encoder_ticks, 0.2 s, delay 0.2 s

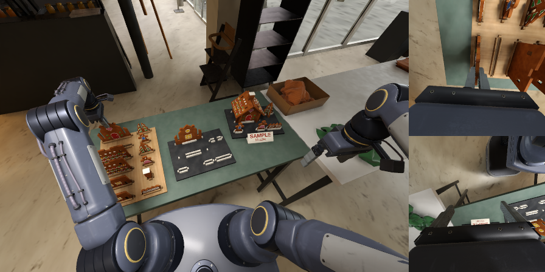R joints 23 -23 -5 114 -20 81 -26, 215 -393 1119, 0 0 -100, 0 100 0, 110. L joints 9 54 -25 47 2 74 79, 608 426 942, 0 0 -100, -98 -20 0, 7. Torso joints 533. Base. Camera 45 -8 1537, 59 -7 -81, -12 -99 0
2312,1782,1993,3340,1822,2966,1751,110,2151,2666,1766,2578,2068,2889,2942,7,533,0,0,2048

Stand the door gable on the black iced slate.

2312,1782,1993,3340,1822,2966,1751,110,2135,2637,1762,2553,2063,2946,2946,0,533,0,0,2048
